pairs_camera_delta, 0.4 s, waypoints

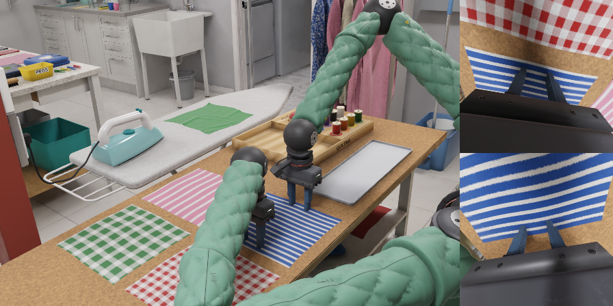R 196 142 1312, 6 90 42, -75 -24 62, 40. L 56 216 1171, 6 90 42, -75 -24 61, 40. Base. Camera 706, -5 -91 -42

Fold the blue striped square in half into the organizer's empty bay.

R: position x=+0 y=+1 z=+0 rotation rx=-0.3 ry=-0.1 rz=+0.2 grip=-18 | L: position x=+0 y=+2 z=+1 rotation rx=-0.1 ry=+0.0 rz=+0.5 grip=-14 | base forward=+0 left=+0 turn_left=+0.0
